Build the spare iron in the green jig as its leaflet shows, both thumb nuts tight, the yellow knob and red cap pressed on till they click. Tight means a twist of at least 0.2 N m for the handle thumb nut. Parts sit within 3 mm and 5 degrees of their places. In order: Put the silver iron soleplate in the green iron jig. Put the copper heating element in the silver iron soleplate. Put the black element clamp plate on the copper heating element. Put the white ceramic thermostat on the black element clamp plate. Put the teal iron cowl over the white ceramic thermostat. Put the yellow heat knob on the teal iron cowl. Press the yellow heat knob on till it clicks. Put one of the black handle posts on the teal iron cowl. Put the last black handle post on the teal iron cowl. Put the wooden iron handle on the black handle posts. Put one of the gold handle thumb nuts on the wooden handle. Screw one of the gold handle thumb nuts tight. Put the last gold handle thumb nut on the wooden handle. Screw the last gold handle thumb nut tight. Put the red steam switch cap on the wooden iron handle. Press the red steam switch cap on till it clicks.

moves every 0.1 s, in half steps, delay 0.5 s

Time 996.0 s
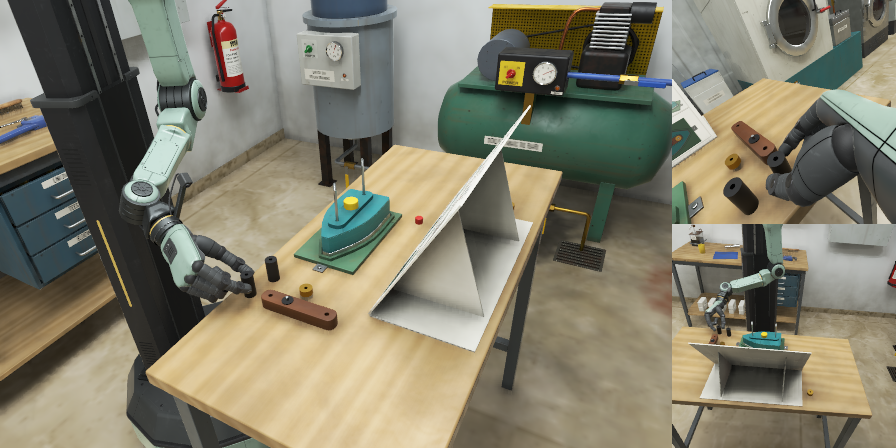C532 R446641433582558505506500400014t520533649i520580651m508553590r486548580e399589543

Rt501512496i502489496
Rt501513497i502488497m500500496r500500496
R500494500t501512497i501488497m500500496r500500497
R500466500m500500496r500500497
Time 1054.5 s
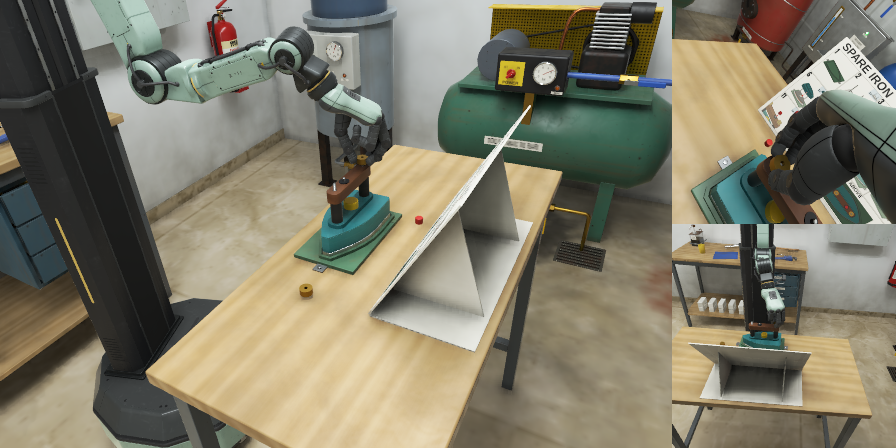C532 R506610494500600500599500488015t519538648i531572649m508574649r486551567e397568521

R500500500499564502500
R500500500500568500500
R500500500500572500500
R500500500499574502500
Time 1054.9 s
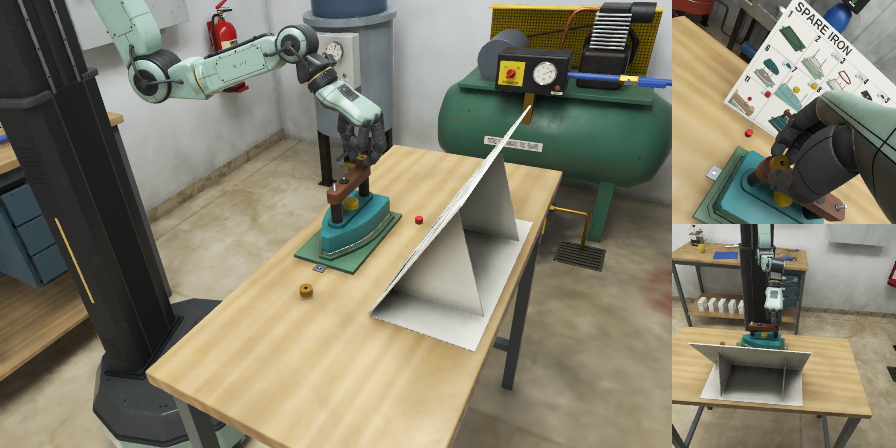C532 R506610494500600500586500450015t519538648i531572649m508574649r486551567e395569525

R500500500499576502500
R500500500502578501500t501514496i499494498m499493497
R500500500502580501500t500502500i500499500m500499500
R498500499499560502500t500499500i500501500m500501500
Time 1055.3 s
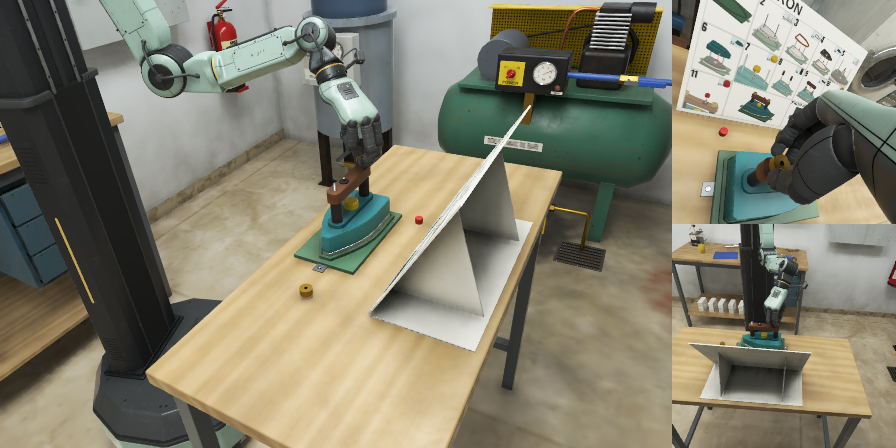C532 R506610494501600500546500411015t520538648i531572649m508574649r486551567e402567528

R498500499499508502500
R500500500502460501500t501500500i500501500m500501500
R498500499502432501500i500501500m500501500
R498500499500420500500t500497500i500504500m500504500
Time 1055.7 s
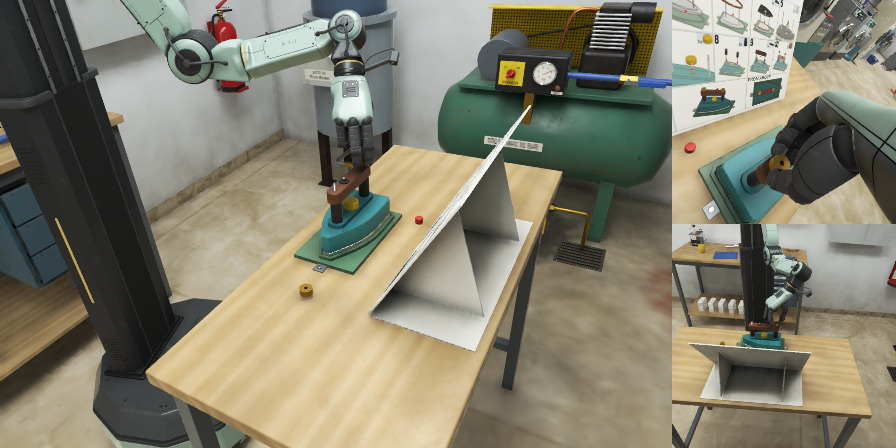C532 R506610494501600500488500401016t520538648i531572649m508574649r486551567e417561529

R500500500500418497500t499498499m500503500
R502498501500422497500
R500498500501426498500m500501500r500498504
R500498500501430498500t499499500i499501500r500499506
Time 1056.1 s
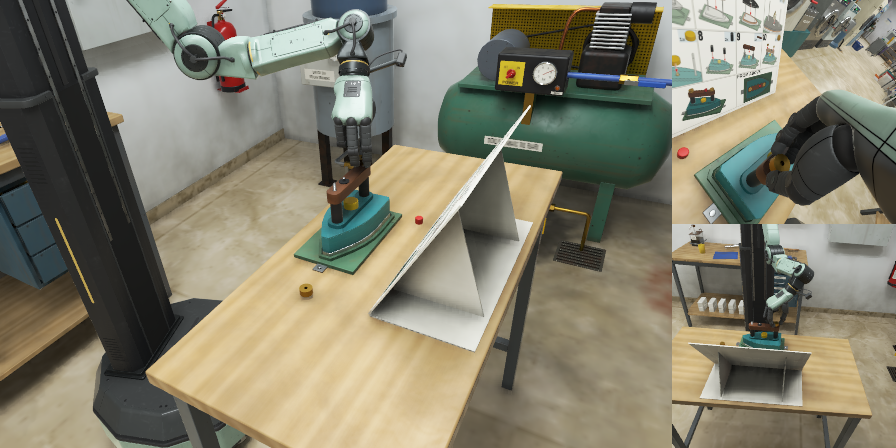C532 R506610494499600500491500400020t521535649i532574649m508575649r486551567e421558529

R500498500500432497500r500499507
R501500498500436497500i499501501m500501501r500499507
R501500498501438498500t500500501r500499506
R501498498501440498500i500501500r500499504
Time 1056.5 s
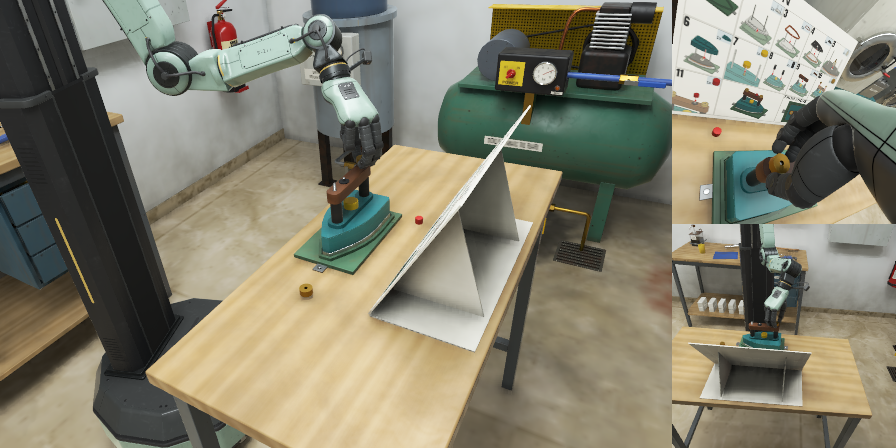C532 R506610494499600500549500413025t520533648i532578649m508578649r486551567e405566528

R501496498500440497500
R500498500501438498500
R500498500501438498500r500500501
R501498498501438498500
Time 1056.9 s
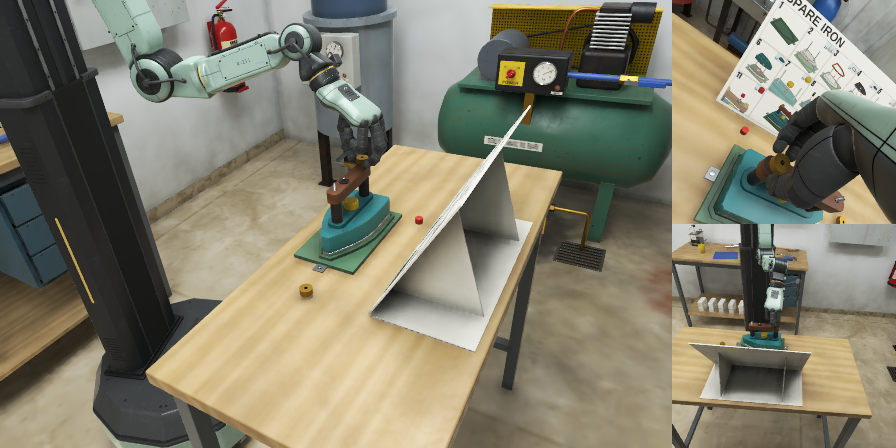C532 R506610494499600500585501447027t520533648i531579650m508579650r486549576e396568526

R501500498503436500500
R501498498503432500500
R501498498500428500500
R501498498500426500500
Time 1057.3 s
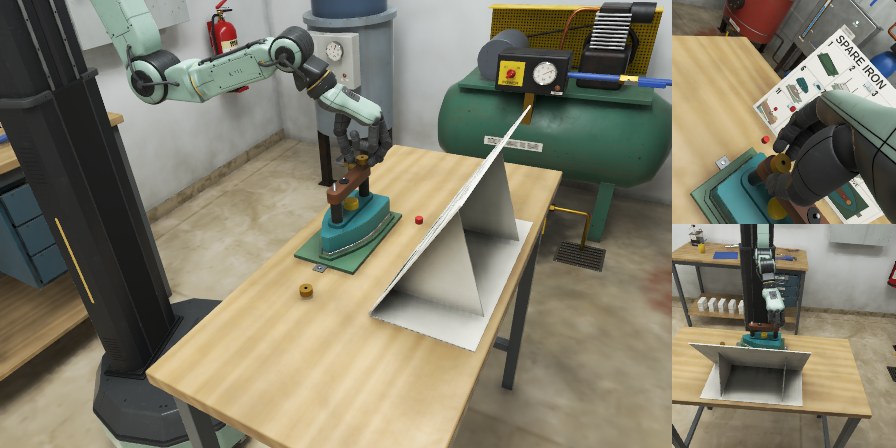C532 R505610494499600499599501485028t520533649i531580650m508580650r486549579e396568522

R501498498502424501500
R503498500502420501500
R503498500502418501500
R500498500502418501500t500503500m500498500
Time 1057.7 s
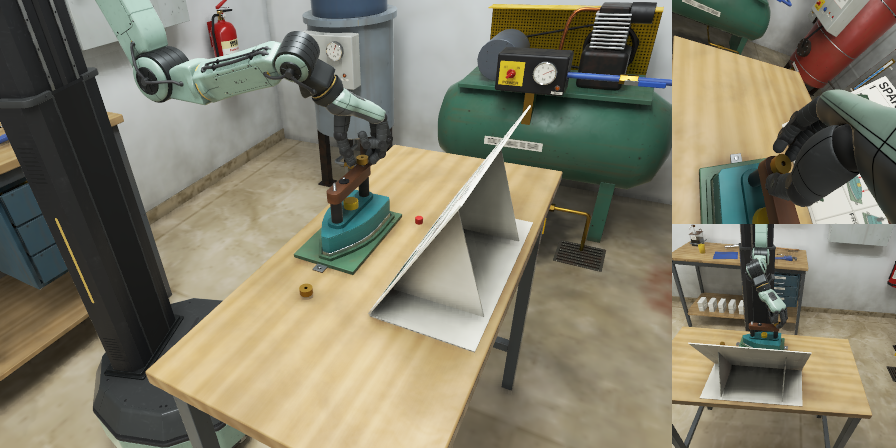C532 R505610494500600499591500541028t520533649i531580650m508580650r486549580e402566516

R500498500502422501500t500506500i500496501m500494500
R502498501499426502500
R502496501499444502500t500501500i500495500m500495500
R502496501502474501500t499506498i500497499m500498499
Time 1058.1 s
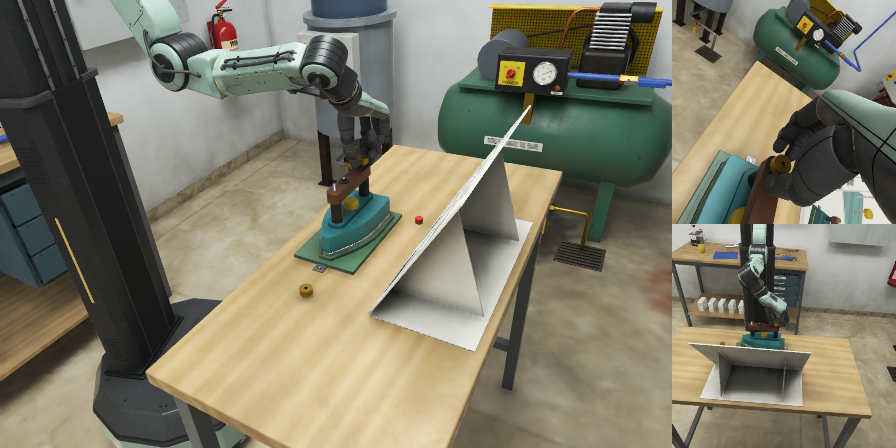C532 R506610494500600499553500585028t520533649i531580650m508580650r486549580e416558507

Rt500516495i499493498m500494497r500500497
Rt501523493i499492497m499491496r500500496
Rt502524492i499491497m499490496
R500498503497514500500t503525491i499490496m499489495r500500497
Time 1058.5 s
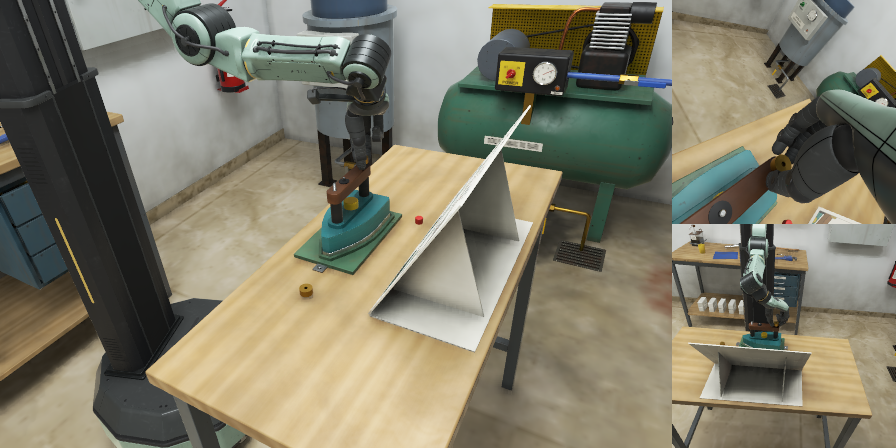C532 R506610494501600500498500600021t521535650i531576651m508575650r486549580e433544501

R500498503497538500500t503524492i498491497m500490496r500500497
R500498503500558500500t502522492m500491496r500500497
R499498502501572498500r500501497
R499498502501580498500t500521493i499492498m500492497r500501497
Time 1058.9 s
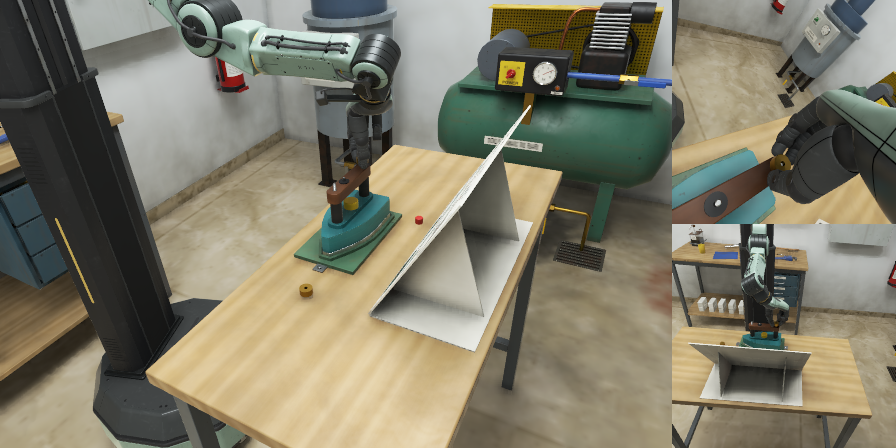C532 R506610494500600501492499600016t520538649i531573649m508573650r486549577e437540500

R500498503500582500500r500501497
R500498503498582499500i499492497r500501497
R500498503498580499500t500519494i498493497m500492496r500501497
R500498503500578497500t500517495i498494498m500493497
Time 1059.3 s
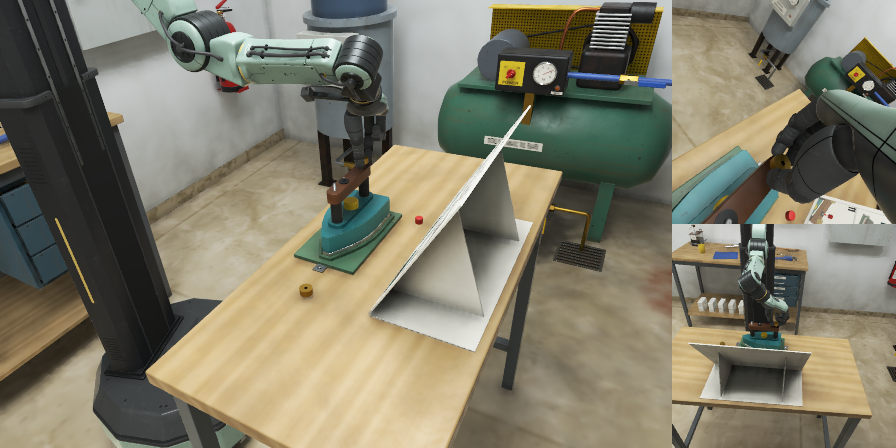C532 R506610494499600500524500597015t521539648i530573649m508572649r487549573e429547501

R502498501500576497500r500501498
R502498501498572499500t500519494i499493498
R502498501498568499500
R502498501500564497500
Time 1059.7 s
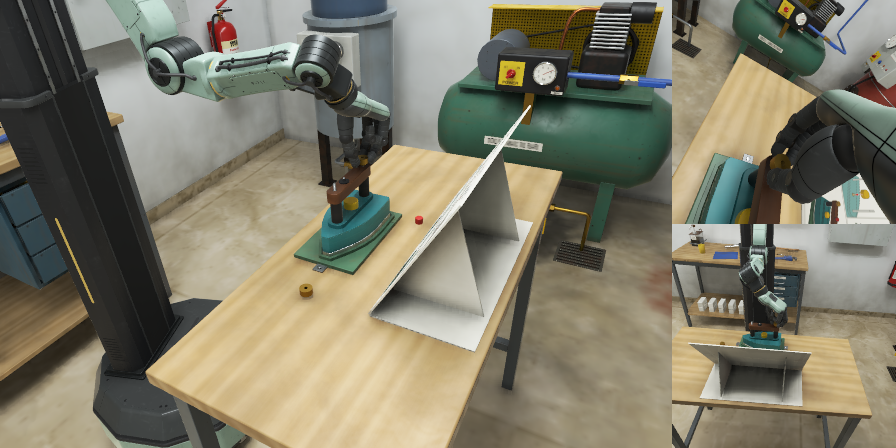C532 R506610494499600500575501566015t521539648i531573649m508573650r486550569e413560509

R502498501500562497500
R500498500498562499500t501518495
R500498500498562499500
R503498500500560500500t500516495
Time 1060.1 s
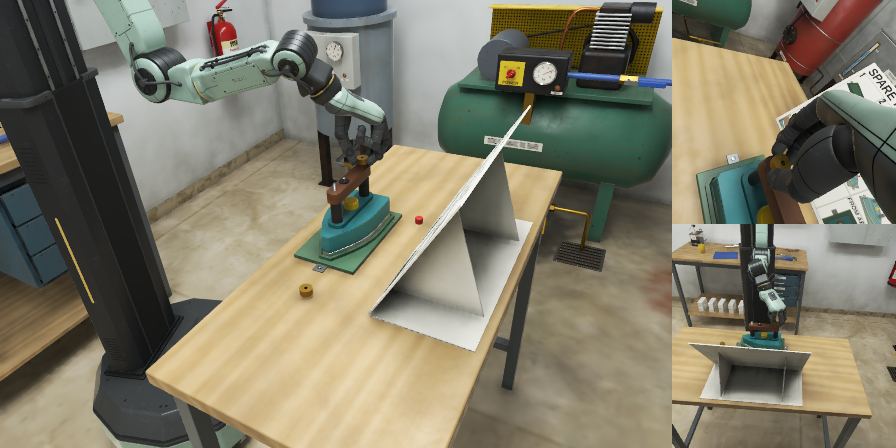C532 R506610494499600500599501516016t521538648i531573649m508573649r486551567e401566518

R501498498500560500500
R501498498497562500500t500515495i498494498m499493497
R501498498497564500500
R500498500500568500500t500514495
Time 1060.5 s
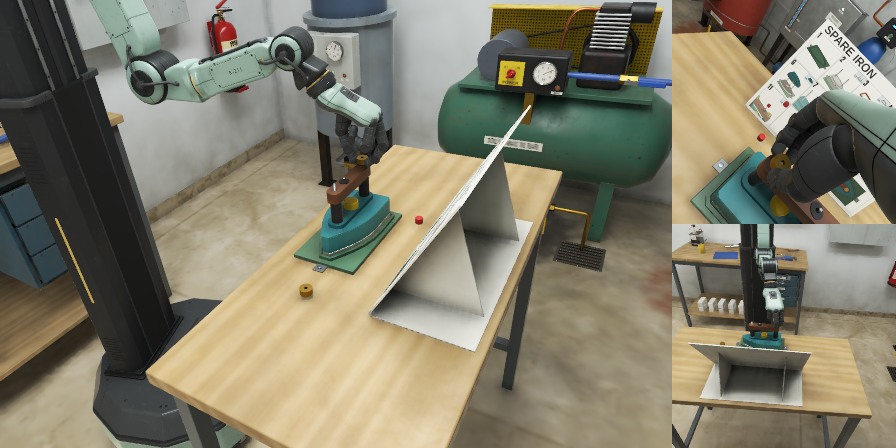C532 R505610494500600500595500469015t521539649i531574649m508573650r486552567e395569523

R498498499500570500500t500516495
R500498497499574502500t500518494i499492497m500492496
R500498497500576503500t500521493i499490497m500491496
R498498499502578501500t500516495i499493498m500493497
